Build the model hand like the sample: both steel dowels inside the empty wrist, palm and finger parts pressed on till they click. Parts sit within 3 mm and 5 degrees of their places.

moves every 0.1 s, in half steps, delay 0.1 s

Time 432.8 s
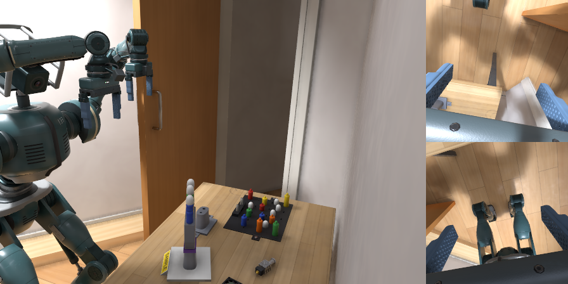C519 R423567485500600500460500408110e355527457 L433565569500600499540501592110e395536630

hold
R500496500 L500496500
R500488500e500488500 L500488500e500488500
R500478500e500476500 L500478500e500476500
R500468500e500466500 L500468500e500466500
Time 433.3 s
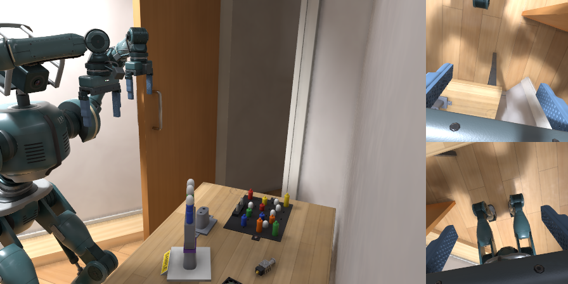C519 R423565485500600500460500408110e355526457 L433563569500600499540501592110e395535629

R500458500e500462500 L500458500e499460498
R500448500e502458504 L500448500e498456496
R500454500e501460502 L500452500e499458498
R500460500e500460500 L500460500e500460500
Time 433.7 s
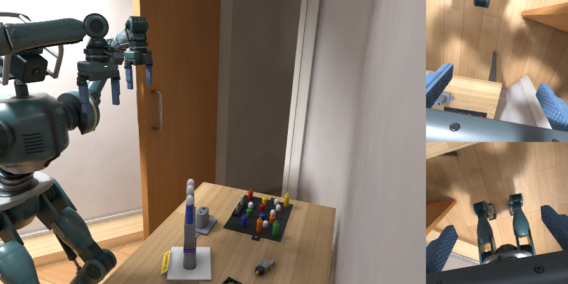C519 R423555484500600500460500408110e355518458 L433553569500600499540501592110e394526629

R500462500e499460498 L500462500e501462502
R500460500e500460500 L500460500e500460500
R500462500e500460500 L500462500e500460500
R500460500e500460500 L500462500e500460500
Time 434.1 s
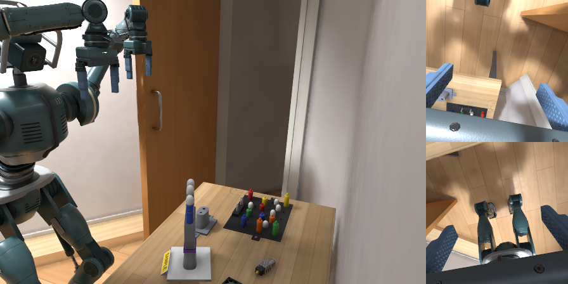C519 R423547485500600500460500408110e355509458 L433544569500600499540501592110e394517629

R500458500e500460500 L500460500e500460500
R500462500e500460500 L500462500e501460502
R500460500e500460500 L500458500e500460500
R500462500e500460500 L500462500e500460500
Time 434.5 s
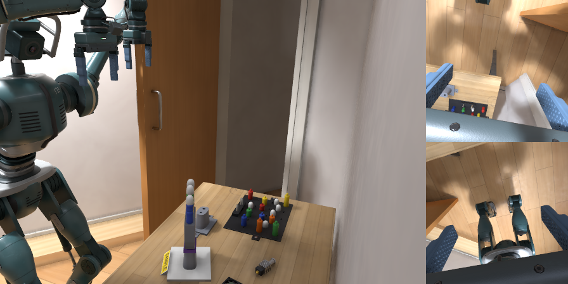C519 R423538485500600500460500408110e355500458 L433535569500600499540501592110e394508629

R500460500e500460500 L500460500e500460500
R500462500e500460500 L500462500e501460502
R500460500e500460500 L500460500e500460500
R500460500e500460500 L500462500e500460500
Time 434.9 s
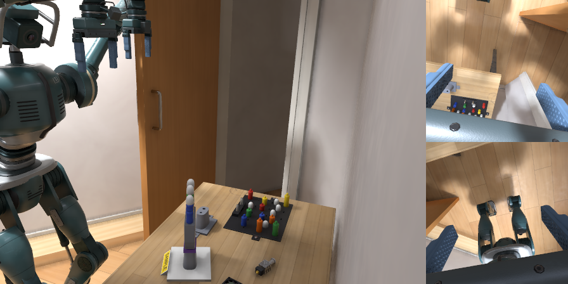C519 R423529485500600500460500408110e355491458 L433527569500600499540501592110e394499629

R500460500e500460500 L500462500e500460500
R500466500e499460498 L500466500e501462502
R500478500e500466496 L500476500e502468504
R500490500e500480496 L500488500e502482504
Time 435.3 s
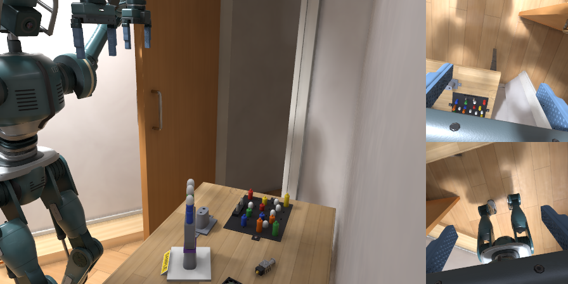C519 R423521485500600500460500408110e355482458 L433519569500600499540501592110e394491629

Re500494500
hold
hold
hold
R500498500
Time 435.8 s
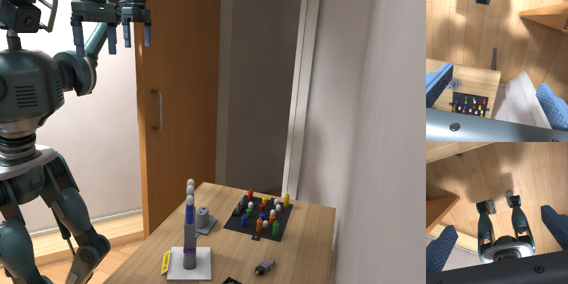C519 R423520485500600500460500408110e355479457 L433518569500600499540501592110e395489630

B503500500
B511499500
B522497501
B534496501
B543495501
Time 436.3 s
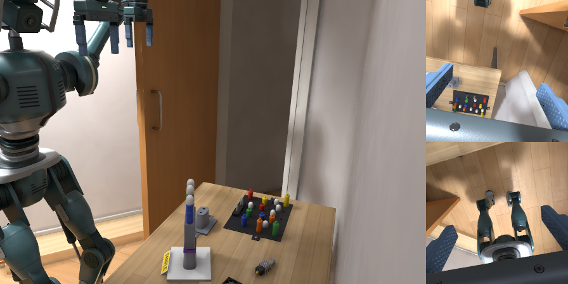C519 R426520483500600500460500408110e359479455 L437518568501600499540501592110e399489627

B551494501
B557493502
B562492502
B564492502
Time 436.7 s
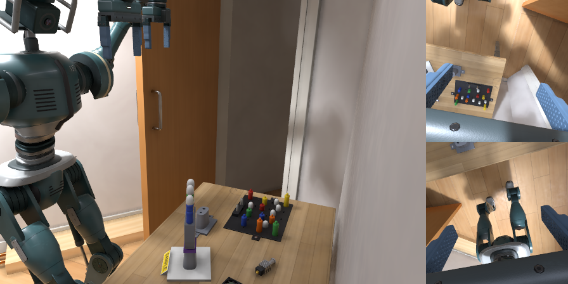C519 R446520472500600500461500408110e378479444 L456518557500600499539501592110e417489617

B565492502
B563493502
B560493501
B555494501
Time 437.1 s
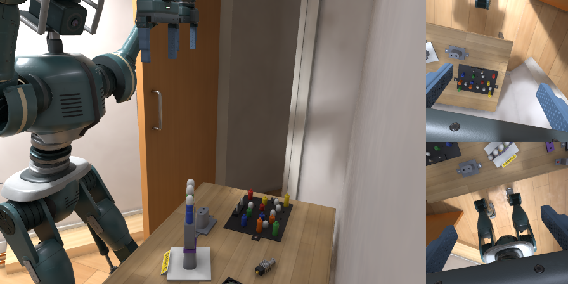C519 R471520457500600500461500408110e403479429 L481518542500600499539501592110e441489602

B548494501
B540495501
B530496501
B520498501
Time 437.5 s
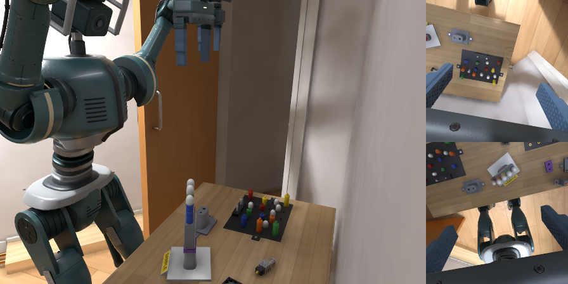C519 R491520447499600500461500408110e423479419 L500518532500600499539501592110e460489591

B509499501
hold
hold
hold
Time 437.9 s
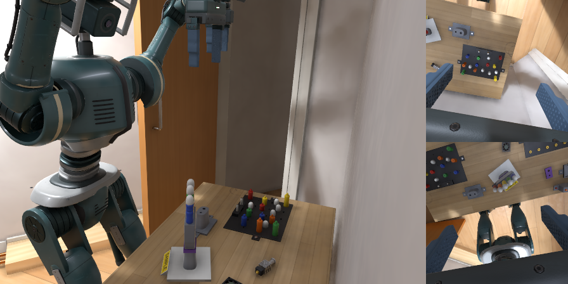C519 R496520444499600500462500408110e428479416 L505518529500600499538501592110e465489589

hold
hold
hold
hold
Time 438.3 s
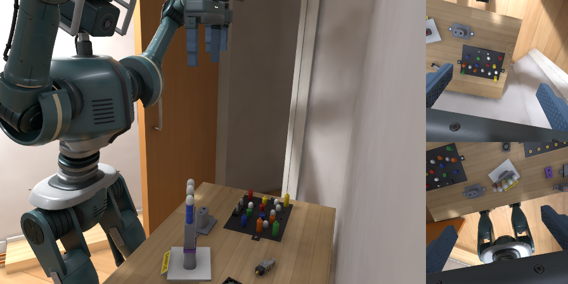C519 R495520444500600500462500408110e427479416 L504518529500600499538501592110e465489589

E501505
E506525
E511551
E515567
E514561
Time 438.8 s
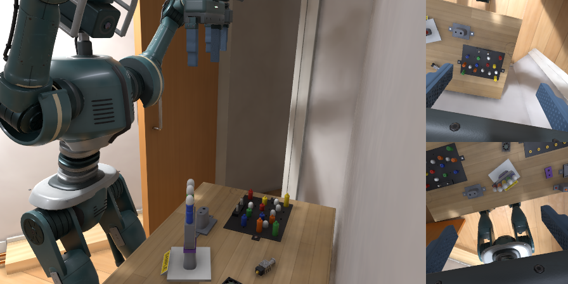C519 R495520444500600500462500408110e428479416 L504518529500600499538501592110e465489589

hold
hold
hold
hold
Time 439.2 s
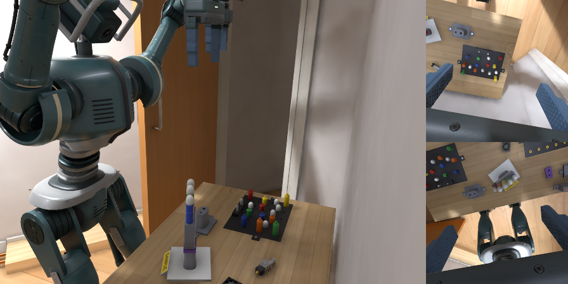C519 R495520444500600500462500408110e428479416 L504518529500600499538501592110e465489589

hold
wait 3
L501500497496498502500
L504502494490494502500
L506504489483490501500e496508512
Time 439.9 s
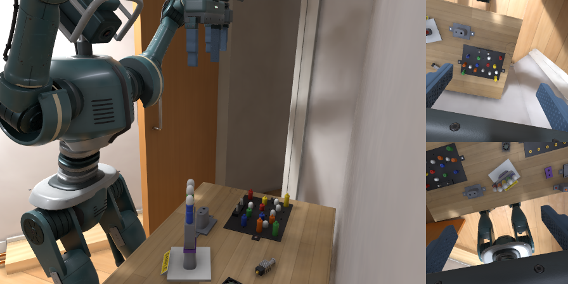C519 R495520444500600500462500408110e428479416 L504518529500600498538502593110e465489589

L506504484475486502500e492512518
L510502478467482505500e492518523
L514498472459478506500e494522526
L519492468450472510500e494528533
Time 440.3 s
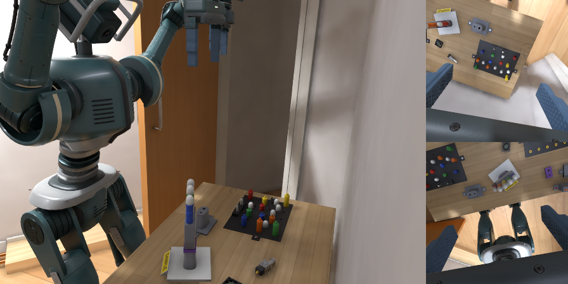C519 R495520444500600500462500408110e428480416 L506518526499598480528520594110e464491593

L525484466443468515500e494534537
L532474467438464517500e496538536
L539464469433460521500e495544539
L548454476429456527500e496550538
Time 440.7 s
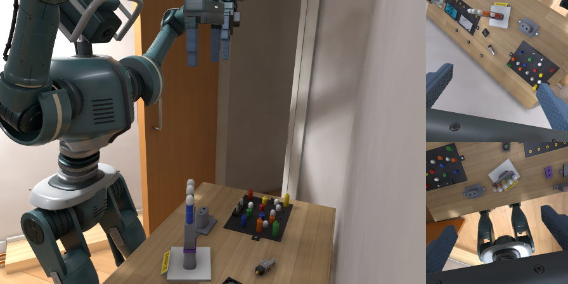C519 R495520444500600500462500408110e428479416 L512515519499581441502559581110e462498600

L557444487426454535500e500554537
L569438499422452541500e502560536
L582438514418452547500e505564533
L593444531416454553500e507564527
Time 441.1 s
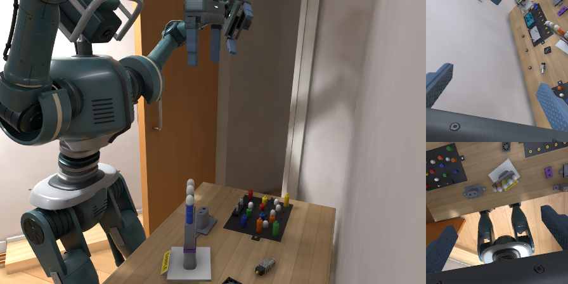C519 R495520444500600500462500408110e428479416 L525503516511538408461587531110e462510608

L604456547418456558500e512566523
L612476560419458564500e517570519
L615500567420460568500e517570515
L615526567423464571500
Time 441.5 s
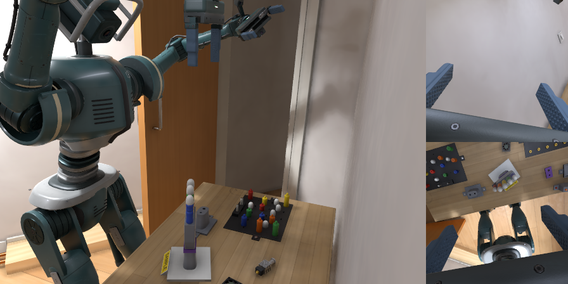C519 R495520444500600500462500408110e428479416 L547494527539488409428558462110e465525614

L611552564427466574500
L603578555433470573500
L590598540438474574500
L578614526444476573500
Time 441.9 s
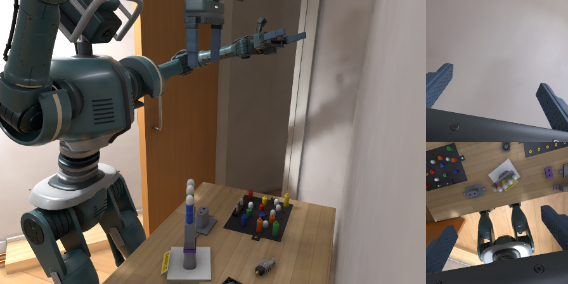C519 R495520444500600500462500408110e428479416 L571506541572474435431483430110e470539614

L563622511453478569500
L544626497460482564500e531542485
L529622486465484560500e526532485
L516612480471486555500e525528483
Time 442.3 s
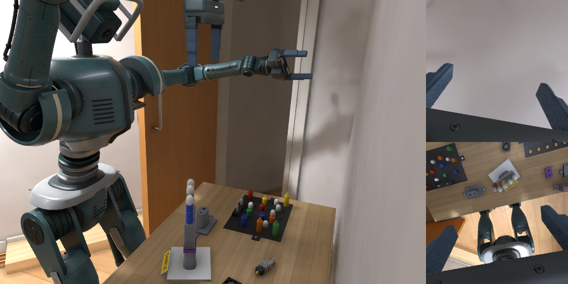C519 R495520444500600500462500408110e428479416 L585533544589496455466428439110e476550612

L506602478477488549500e522526484
L499588477483490542500e520520485
L494572476489492535500e518516486
L492554480492496527500
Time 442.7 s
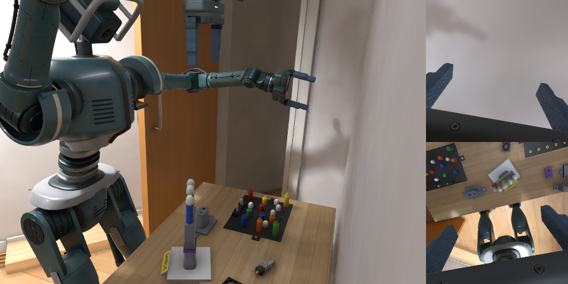C519 R495520444500600500462500408110e428479416 L587556539590522462503412453110e481555608

L492538486494498518500
L495520493498498510500
L499508498
hold
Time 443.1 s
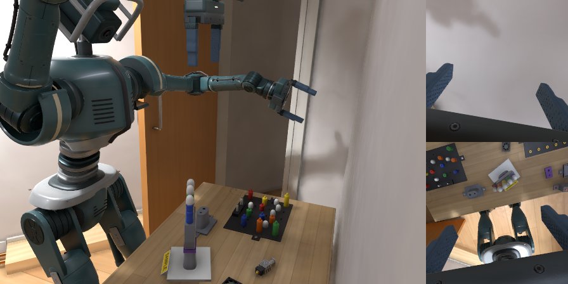C519 R495520444500600500462500408110e428479416 L585565536587534464517411458110e483557606

hold
hold
L498512496499498507460
L496526491495496515460
L487550479492494527460
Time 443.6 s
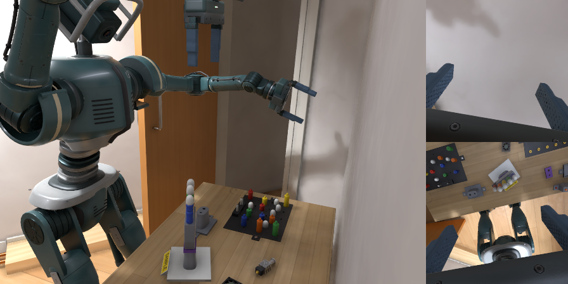C519 R495520444500600500462500408110e428479416 L585566536586536464520411458104e484558606

L476570469491492536460
L464582461493492540460
L457584459494492544460
L451582460498494546460
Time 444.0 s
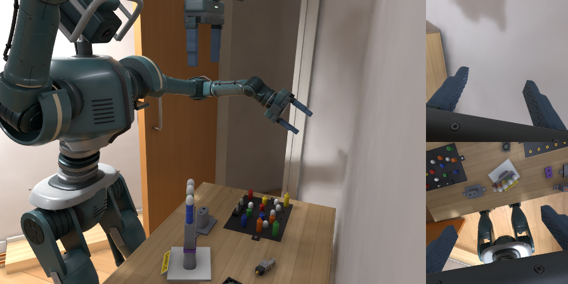C519 R495520444500600500462500408110e428479416 L580580530577554466543417466068e487562602

L444578460500494546463
L436574462503494544500
L431568464507494543500
L423564467510494544500
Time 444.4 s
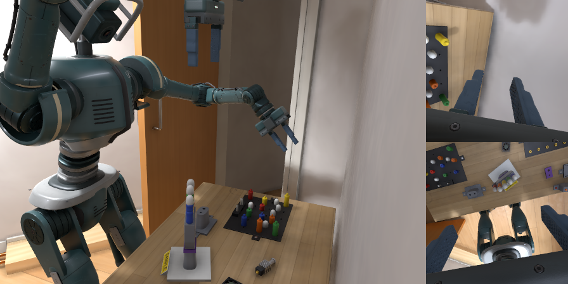C519 R495520444500600500462500408110e428479416 L568597521556577469571436469032e492568596

L419560471512494545500
L415556477518496542500
L412552482521498541500
L413554489525498539500
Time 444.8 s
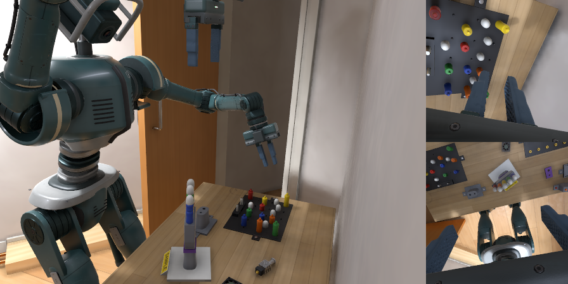C519 R495520444500600500462500408110e428479416 L550611514529593479588466469022e496573589

L418560495525498535500
L436568498520500526500
L458570502516500517500e501520482
L479556502508500510500
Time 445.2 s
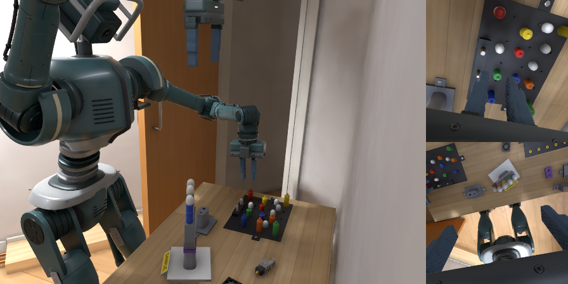C519 R495520444500600500462500408110e428479416 L532624512504600496594495466022e499578582

L496536500
L499518498
hold
hold
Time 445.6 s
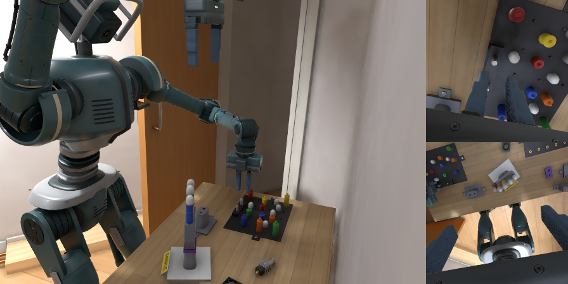C519 R495520444500600500462500408110e428479416 L530633513500600500594500466022e498580580

hold
L499510509502500499500
L499524513503500501500
L499540513
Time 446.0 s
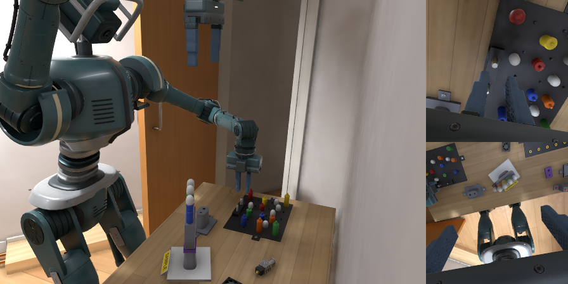C519 R495520444500600500462500408110e428479416 L529635514500600501594500466022e498580581

L499550509
L498542505502500499500
L500526500
L500514500
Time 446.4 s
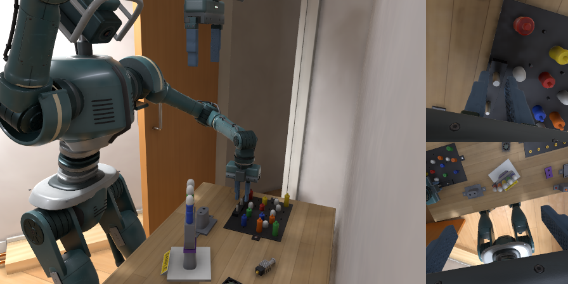C519 R495520444500600500462500408110e428479416 L529644516499600502594501466022e496583581

hold
L500500500
L500498500500500500478
hold
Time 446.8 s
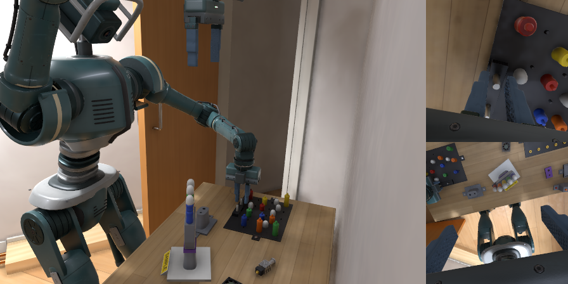C519 R495520444500600500462500408110e428479416 L529645516500600502594501466022e496584581

hold
hold
hold
hold
L500490500
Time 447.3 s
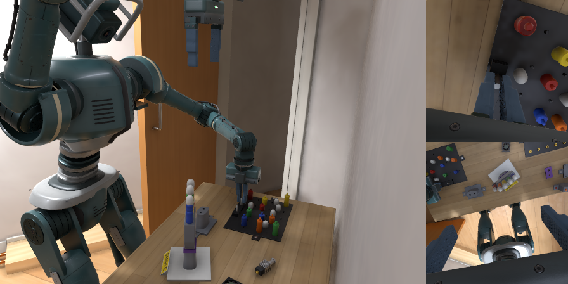C519 R495520444500600500462500408110e428479416 L529645516500600502594501466008e496583581

L500474500
L499452498
L493438494
L470446474500502500500
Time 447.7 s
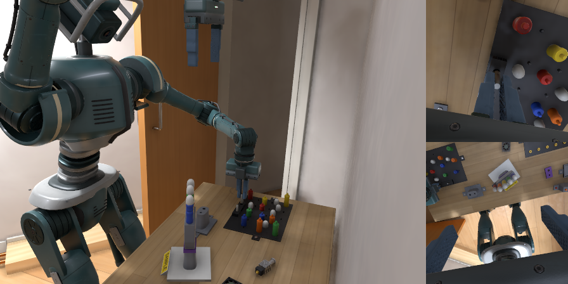C519 R495520444500600500462500408110e428479416 L529639515500600502594501466008e497582582

L443464452
L430478442500502500500
L430484441
L429490439501502502500
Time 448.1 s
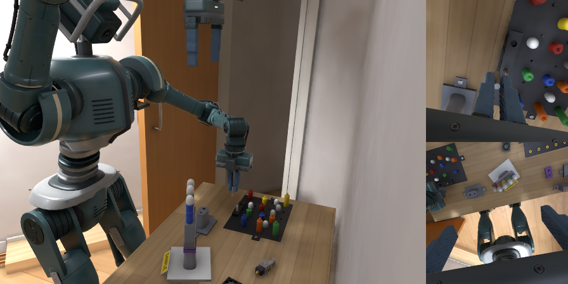C519 R495520444500600500462500408110e428479416 L519630506500600502594500465008e499582577

L430492441
L434494445e516506450
L443496452498502501500e518494456
L459498465e514494466
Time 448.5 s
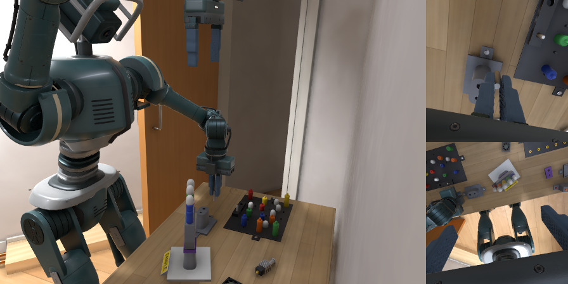C519 R495520444500600500462500408110e428479416 L504628493500600502593501464008e502586565

L474500478e509496479
L487500490
hold
hold
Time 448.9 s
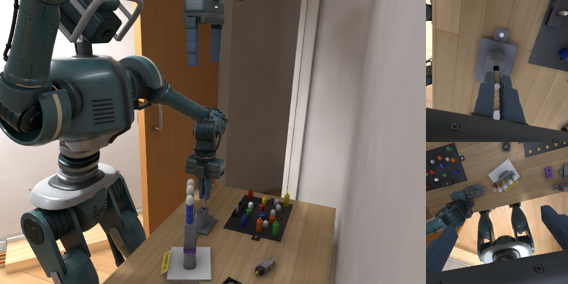C519 R495520444500600500462500408110e428479416 L497628488500600502593501463008e504585560

L500512500
L500522500
L500524500
L500520500
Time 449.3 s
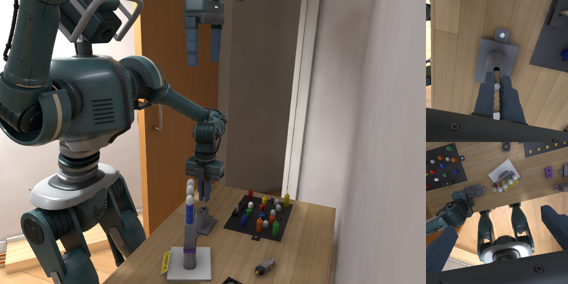C519 R495520444500600500462500408110e428479416 L497630488500600502593501463008e503586560

L500520500
L500524500
L498534501503500501500
L498532501
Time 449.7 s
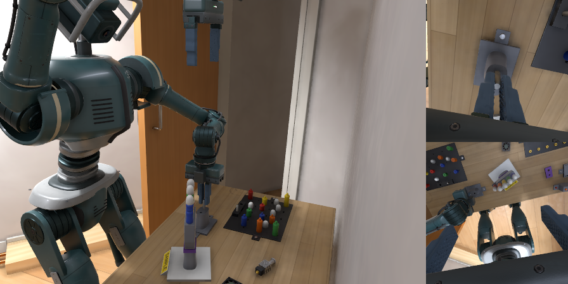C519 R495520445500600500462500408110e428479416 L497633488500600502593501463008e503587561

L499528503
hold
hold
L500508500
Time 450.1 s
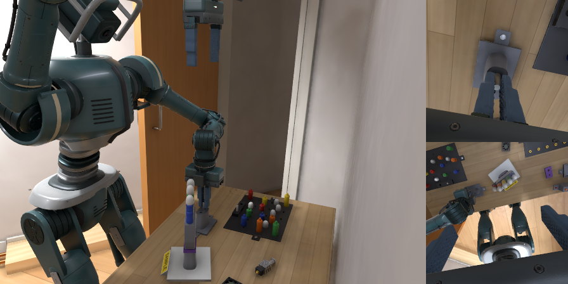C519 R495520444500600500462500408110e428479416 L497635488500600502593501463008e502588561

L500496500
L500488500
L500482500500500500500
L500480500
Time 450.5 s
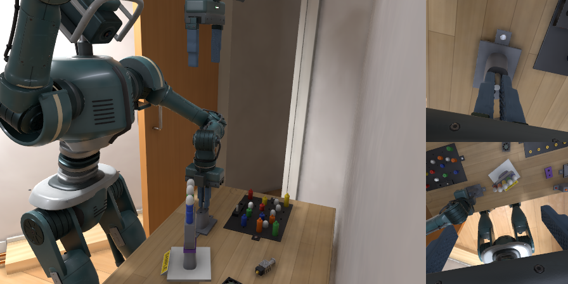C519 R496520444499600500462500408110e428480416 L497635488499600503593502463008e502588560

L500478500
hold
hold
hold
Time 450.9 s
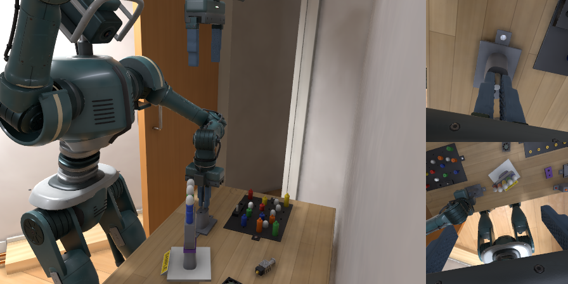C519 R496520444499600500462500408110e428479416 L497634488499600503593502463008e502588561

hold
L500492500
L500502500500500500510
L500504500
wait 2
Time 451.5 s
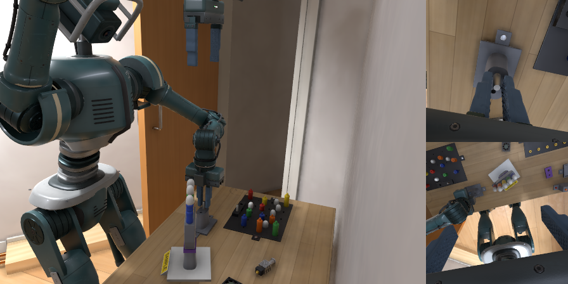C519 R495520445500600500462500408110e428479416 L497635488499600502593502463018e502588561

L500498500
L500480500
L502462499499500498482
L503470501
